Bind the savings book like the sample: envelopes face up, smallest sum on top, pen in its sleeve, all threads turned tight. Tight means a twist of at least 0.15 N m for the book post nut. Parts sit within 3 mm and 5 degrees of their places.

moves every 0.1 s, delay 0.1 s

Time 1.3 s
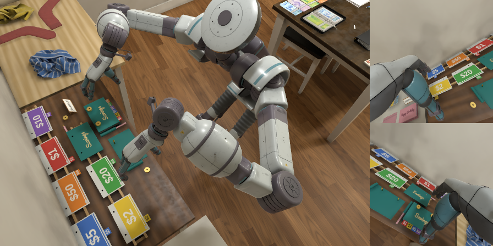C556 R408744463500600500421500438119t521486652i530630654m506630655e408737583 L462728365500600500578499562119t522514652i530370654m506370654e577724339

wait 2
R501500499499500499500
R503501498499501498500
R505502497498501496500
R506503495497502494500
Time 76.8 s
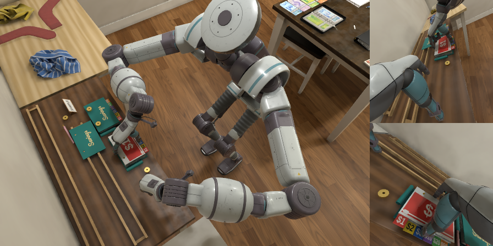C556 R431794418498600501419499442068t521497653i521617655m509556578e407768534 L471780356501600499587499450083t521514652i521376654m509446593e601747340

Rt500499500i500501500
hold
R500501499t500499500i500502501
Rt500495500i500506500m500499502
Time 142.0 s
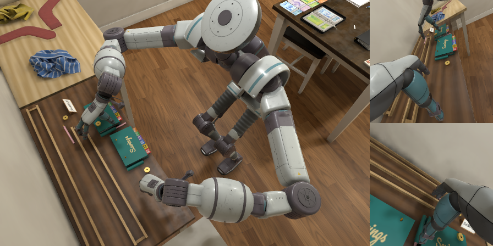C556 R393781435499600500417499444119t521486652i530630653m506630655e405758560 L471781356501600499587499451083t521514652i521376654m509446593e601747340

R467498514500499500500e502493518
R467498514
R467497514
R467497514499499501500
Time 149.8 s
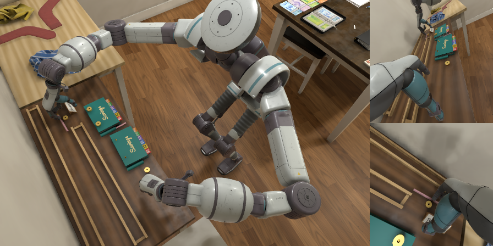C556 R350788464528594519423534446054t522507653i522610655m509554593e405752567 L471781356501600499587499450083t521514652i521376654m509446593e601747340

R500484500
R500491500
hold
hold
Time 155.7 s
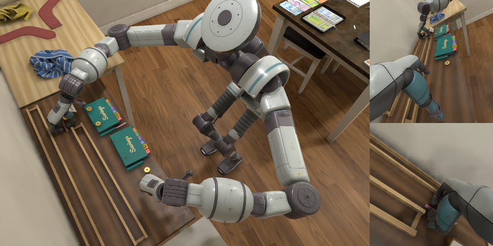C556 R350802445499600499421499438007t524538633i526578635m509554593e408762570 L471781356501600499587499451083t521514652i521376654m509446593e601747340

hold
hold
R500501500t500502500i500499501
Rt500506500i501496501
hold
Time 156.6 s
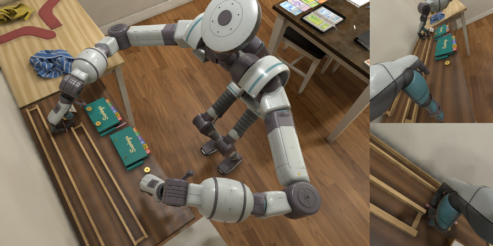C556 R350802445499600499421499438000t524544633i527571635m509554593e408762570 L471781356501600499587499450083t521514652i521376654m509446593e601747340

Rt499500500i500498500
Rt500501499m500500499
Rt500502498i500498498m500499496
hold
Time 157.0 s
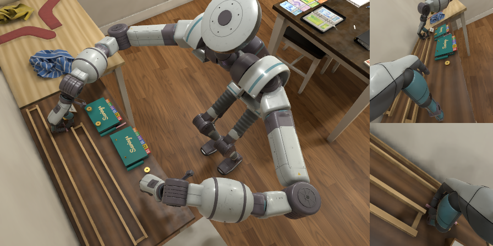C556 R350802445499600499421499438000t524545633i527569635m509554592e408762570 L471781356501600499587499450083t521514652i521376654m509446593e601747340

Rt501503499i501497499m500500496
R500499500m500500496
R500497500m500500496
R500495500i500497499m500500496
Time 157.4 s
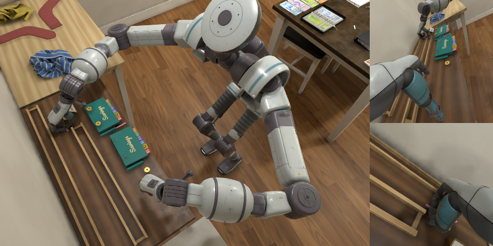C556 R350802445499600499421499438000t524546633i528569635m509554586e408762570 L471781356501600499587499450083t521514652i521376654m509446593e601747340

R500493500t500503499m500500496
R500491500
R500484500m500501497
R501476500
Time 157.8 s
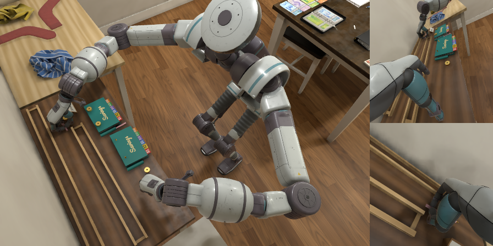C556 R350798445499600499421499438000t524546633i527569635m509554582e408761570 L471781356501600499587499450083t521514652i521376654m509446593e601747340

R508468498500497499500
R519467495500493499500
R535476491500488500500e499490504
R548490488500484500500e501495507
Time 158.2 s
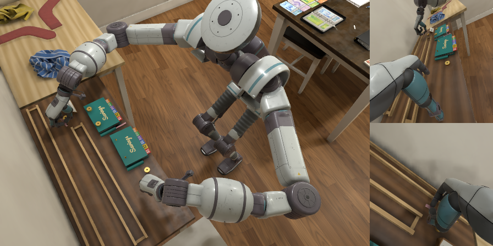C556 R357786444499600499427499432000t524546633i527569635m509555581e407757571 L471781356501600499587499450083t521514652i521376654m509446593e601747340

R556499487501481500500e502500507
R557501487500481500500e502503505
R558501486500481499500e501503502
R558501486500480499500e501504500
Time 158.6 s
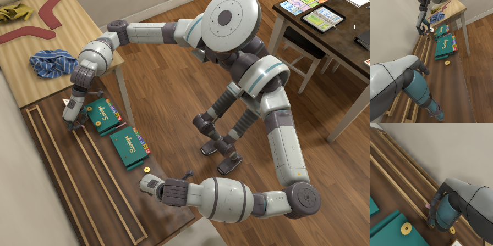C556 R383786438499600499450499413000t524546633i527569635m509555581e408758573 L471781356501600499587499450083t521514652i521376654m509446593e601747340

R558501486500480499500e500503496
R558501486500480499500e499504494
R558500485500481499500e498504490
R557500485500480499500e498506487
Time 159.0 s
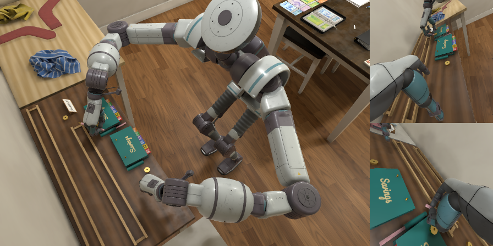C556 R403786434499600499472499404000t524546633i527569635m509555581e408759571 L471781356501600499587499450083t521514652i521376654m509446593e601747340

R557500486500480499500e497504485
R558501486500480499500
R558500486500481499500
R558500485500481499500
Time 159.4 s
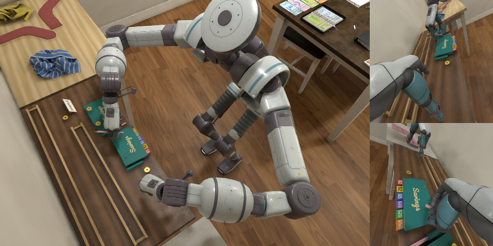C556 R426786429499600499499499400000t524546633i527569635m509555581e407761564 L471781356501600499587499450083t521514652i521376654m509446593e601747340

R558500486500481499500
R557500486500480499500
R557500486500480500500e497504467
R557500486500481500500
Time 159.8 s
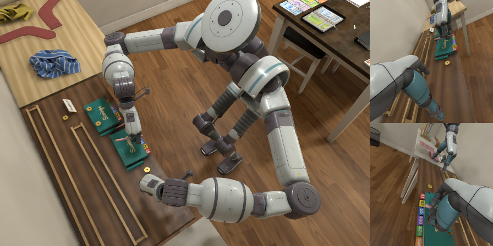C556 R449786424499600499525499403000t524546633i527569635m509555581e406764552 L471780356501600499587499450083t521514652i521376654m509446593e601747340

R557500486501481499500
R556502486501481499500
R548508488500484499500
R538514491500489499500
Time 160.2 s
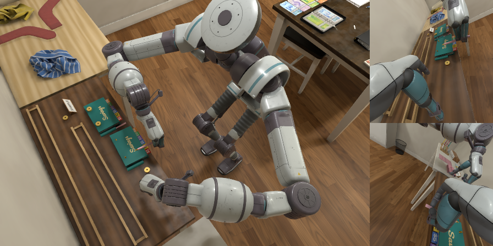C556 R472788419499600499549500413000t524546633i527569635m509555581e406767536 L471781356501600499587499451083t521514652i521376654m509446593e601747340

R523520495500494499500
R512523497
R506524498
R504520499e503509503
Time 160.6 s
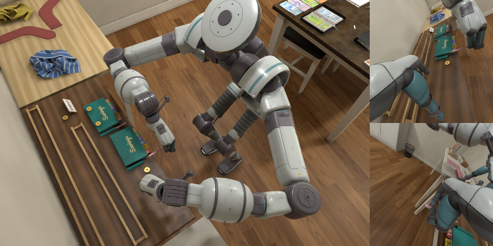C556 R479797417500600500554500416000t524546633i527569635m509555581e408773532 L471781356501600499587499450083t521514652i521376654m509446593e601747340

R503513500e501504503
hold
hold
hold
hold
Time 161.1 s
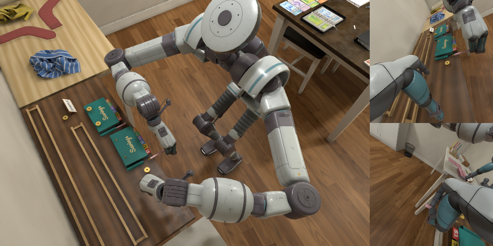C556 R479799418500600499553500415000t524546633i527569635m509555581e409774533 L471781356501600499587499451083t521514652i521376654m509446593e601747340

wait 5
Rt502503500i501496498
hold
hold
hold
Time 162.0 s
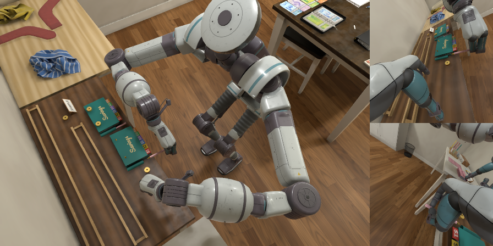C556 R479799418500600499553500415000t525546634i528568635m509555581e409774533 L471781356501600499587499451083t521514652i521376654m509446593e601747340

hold
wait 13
Rt500503499
hold
hold
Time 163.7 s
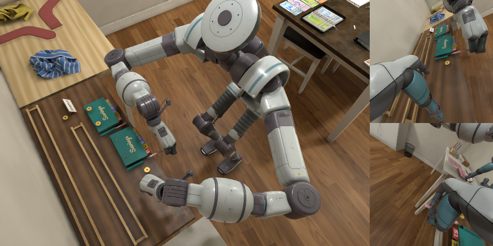C556 R479799418500600499553500415000t525546634i528568635m509555581e409774533 L471781356501600499587499450083t521514652i521376654m509446593e601747340

hold
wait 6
R497503498
R494505496500499499500
R492506495501499498500
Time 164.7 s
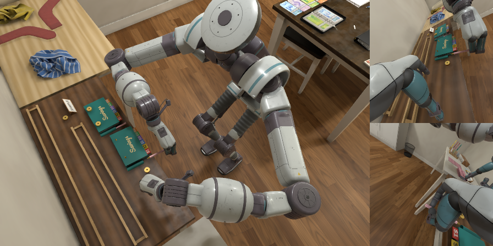C556 R478800417500600499554499416000t525546634i528568635m509555581e409775533 L471780356501600499587499451083t521514652i521376654m509446593e601747340

R492505496
R493503496
R495501497
R494500496
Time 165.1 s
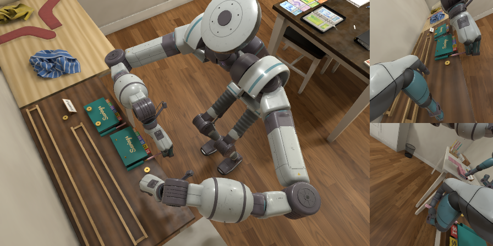C556 R475802415502600500554499416000t525546634i528568635m509555581e409775533 L471781356501600499587499450083t521514652i521376654m509446593e601747340

R493500496
R492500495
R493500496
R495500497
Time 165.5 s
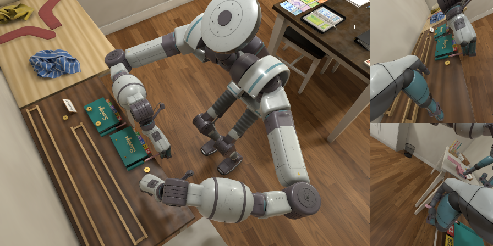C556 R473802413502600500554499416000t525546634i528568635m509555581e409775533 L471781356501600499587499451083t521514652i521376654m509446593e601747340

hold
hold
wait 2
R493500496
R486500492
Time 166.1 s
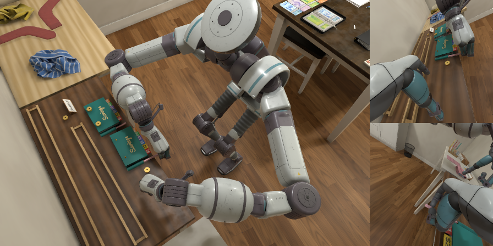C556 R471802412501600500554499416000t525546634i528568635m509555581e409775532 L471780356501600499587499451083t521514652i521376654m509446593e601747340

R482500489
R484501490
R490501494
hold
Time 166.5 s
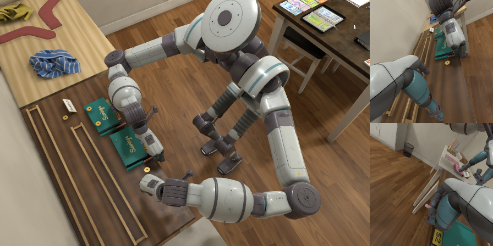C556 R465802409502600500554499416000t525546634i528568635m509555581e409774531 L471781356501600499587499451083t521514652i521376654m509446593e601747340

hold
hold
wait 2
Rt500501499i500498499
Rt500499500i500501500
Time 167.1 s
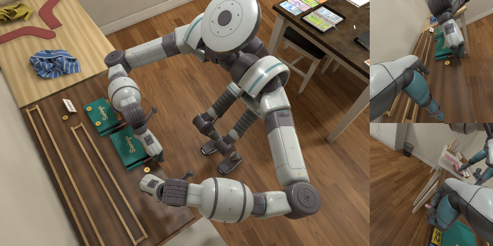C556 R465802409502600500554499416000t525546634i528569635m509555581e409774531 L471781356501600499587499450083t521514652i521376654m509446593e601747340

hold
Rt500499500i500501500
Rt500499500i500501500
Rt500498500i500503500m500500502
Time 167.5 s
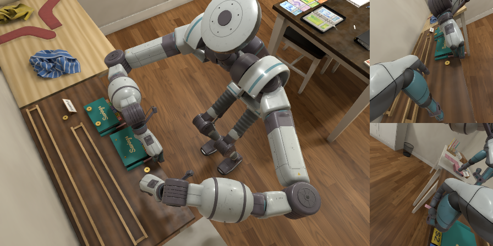C556 R465802409502600500554499416000t525544634i528570635m509555581e409774531 L471781356501600499587499450083t521514652i521376654m509446593e601747340

Rt500495500i499507500m500499506
Rt500494500i499507500m500499509
Rm500500508
Rm500501505
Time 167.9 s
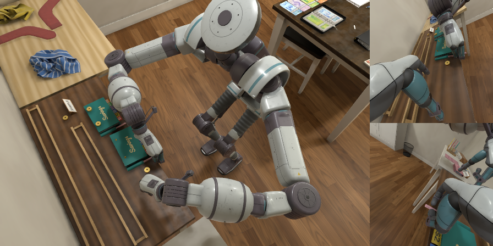C556 R465802409502600500554499416006t525539634i527577635m509554589e409774531 L471781356501600499587499450083t521514652i521376654m509446593e601747340

Rm500501503
hold
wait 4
R505500503
R513500508
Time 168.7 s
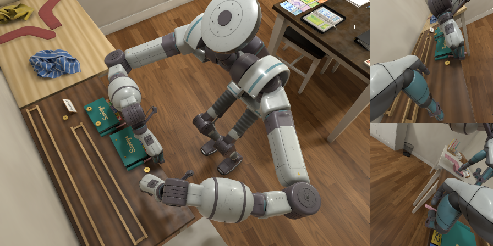C556 R465802409502600500554499416008t525538634i527577635m509555592e409775531 L471781356501600499587499451083t521514652i521376654m509446593e601747340

R519500511e500499504
R521500512m500500501
R516499508499504501500
R509500501497509504500
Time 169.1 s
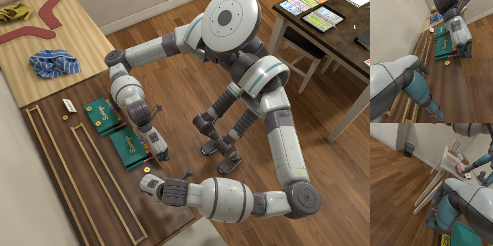C556 R473802413501600500554499416008t525538634i527577635m509555593e409775533 L471780356501600499587499451083t521514652i521376654m509446593e601747340

R504499495495514506500
R504500492494516507500
R505500493493516508500
R504500494494515508500
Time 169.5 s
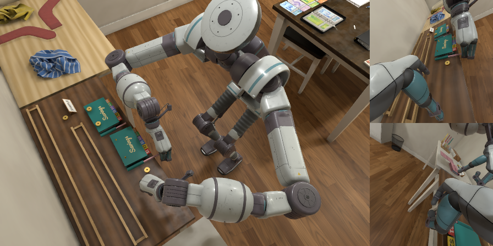C556 R474802411493600494537497407008t525538634i527577635m509555593e410777532 L471781356501600499587499450083t521514652i521376654m509446593e601747340

R500500494495511506500
R493500493
R488500493
R486500492500500500500
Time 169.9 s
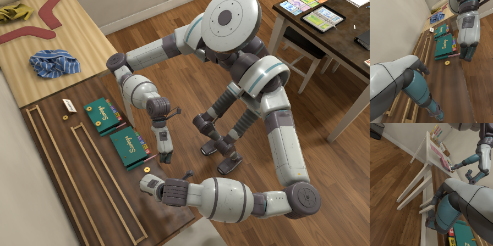C556 R473802408485598490525494403008t525538634i527577635m509555593e411778530 L471781356501600499587499450083t521514652i521376654m509446593e601747340

R487500492
R488500493
R490500494t499501500e498495500
R492500496t499501499
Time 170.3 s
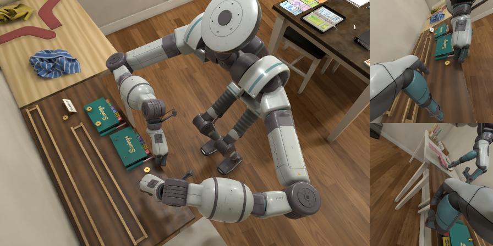C556 R468802405485598490525494403007t525538634i527577635m509555593e410777530 L471781356501600499587499451083t521514652i521376654m509446593e601747340

R494500497
R495500497
R496500497
hold
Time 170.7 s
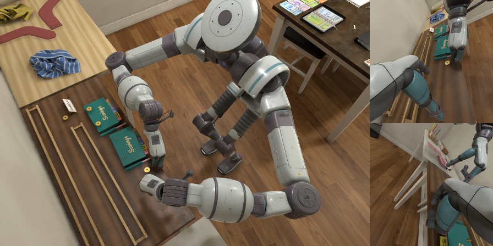C556 R466802404486598490525494403006t524539633i527577635m509555593e410776530 L471781356501600499587499450083t521514652i521376654m509446593e601747340

hold
hold
hold
R499500499
R498500498
